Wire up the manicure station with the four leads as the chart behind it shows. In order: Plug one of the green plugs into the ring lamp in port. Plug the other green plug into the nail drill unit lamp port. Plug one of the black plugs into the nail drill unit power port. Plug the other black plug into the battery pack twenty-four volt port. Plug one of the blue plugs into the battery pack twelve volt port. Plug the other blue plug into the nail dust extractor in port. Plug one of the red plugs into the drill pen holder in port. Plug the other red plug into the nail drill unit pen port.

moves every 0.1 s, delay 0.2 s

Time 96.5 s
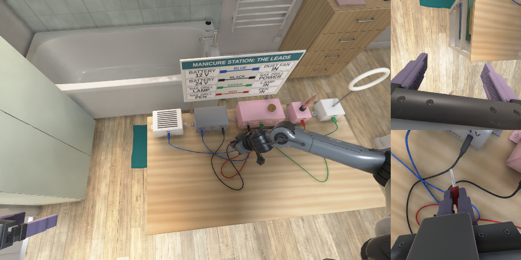C566 R553702323476592530579501562013e628605269 L396629244521595524598480496094e370567155 E481566

R562505511500519499500
R562505511501519499500
R562505511501520500500
R561505511500520500500
R555506512500517500500
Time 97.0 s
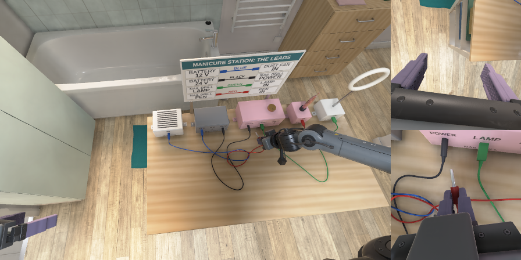C566 R584705329488592536595500532013e637594263 L396629244521595524598480496094e370567155 E481566

R545508513500514500500
R525510516500509500500
R507511519
R499507518
R498503514e493507508
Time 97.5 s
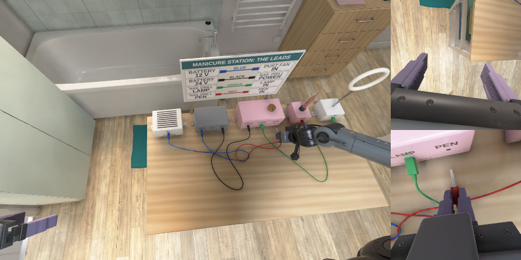C566 R603710337495592538599501511013e637595263 L396629244521595524598480496094e370567155 E481566

R499500508
hold
R500500500
hold
hold
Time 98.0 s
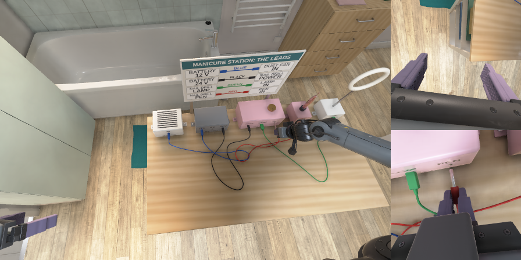C566 R602710341496592538599500511013e635597265 L396629244521595524598480496094e370567155 E481566

hold
R500500502
R500500505
R499500506
R499500506
R499500506
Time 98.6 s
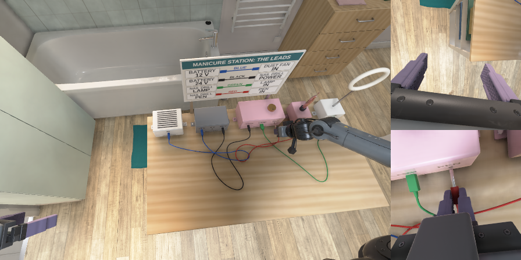C566 R602710343496592538599500511013e634597265 L396629244521595524598480496094e370567155 E481566

R499500506
R500500504
hold
hold
hold
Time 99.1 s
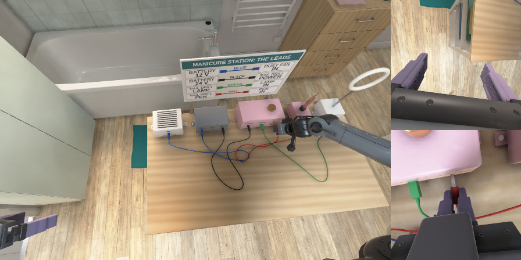C566 R602710345496592538599500511013e633599266 L396629244521595524598480496094e370567155 E481566

R499500505
R498500510
R498499514
R498498517
R498496518
R497495522
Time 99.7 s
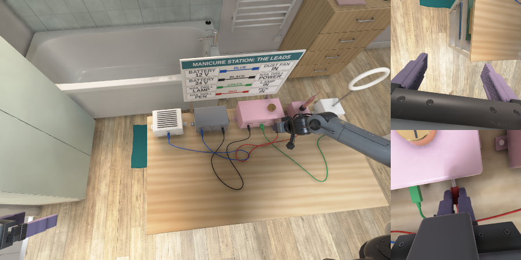C566 R602710348496593537599500511013e631600268 L396629243521595524598480496094e370567155 E481566

R498494519
R498495513
R499496508
R499498503
R500500500
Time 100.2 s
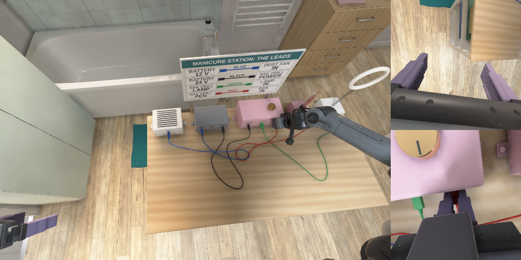C566 R601710351496593535599500511013e629602270 L396629243521595524598480496094e370567155 E481566

R500500498
R500500498
hold
hold
R500500498500500500521
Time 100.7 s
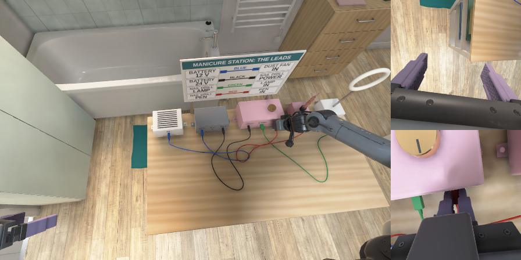C566 R601710350496592538599500511013e630601268 L396629244521595524598480496094e370567155 E481566

hold
hold
hold
hold
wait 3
R500494496
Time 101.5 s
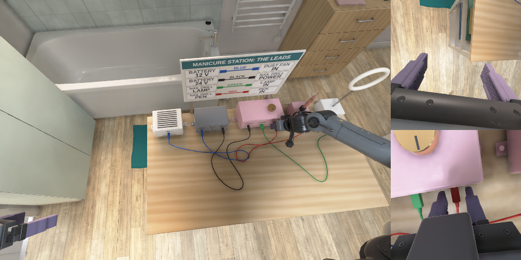C566 R601710350496592538599500511034e631601268 L396629244521595524598480496094e370567155 E481566

R501483490
R503475483
R503473476
R503473466
R505474455
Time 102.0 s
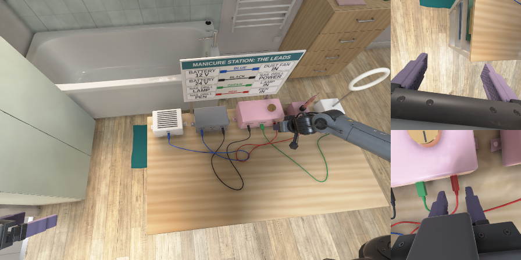C566 R602699341496592538599500511034e637591264 L396629244521595524598480496094e370567155 E481566

R506477452
R504481459
R502488474
R501495489
hold
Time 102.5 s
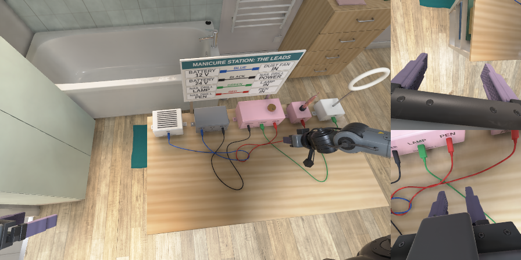C566 R604689321496592538599500511034e644568259 L396629244521595524598480496094e370567155 E481566

hold
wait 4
R501500500
hold
hold
hold
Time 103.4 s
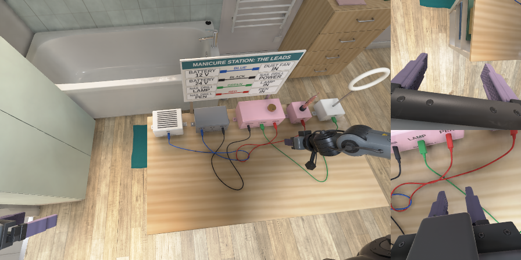C566 R605689321496592538599500511034e644567259 L396629244521595524598480496094e370567155 E481566

hold
hold
hold
hold
hold
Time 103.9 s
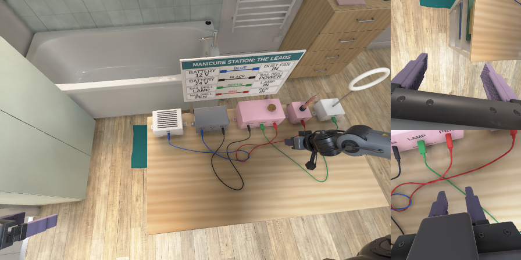C566 R605689321496592538599500511034e644567259 L396629244521595524598480496094e370567155 E481566

hold
hold
hold
hold
hold
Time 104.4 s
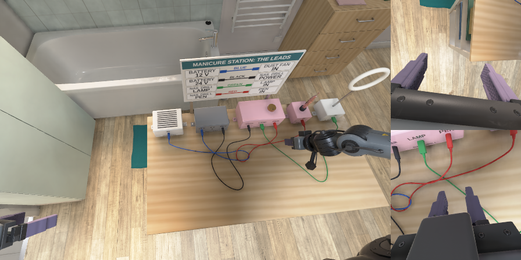C566 R605689321496592538599500511034e644567259 L396629244521595524598480496094e370567155 E481566

done
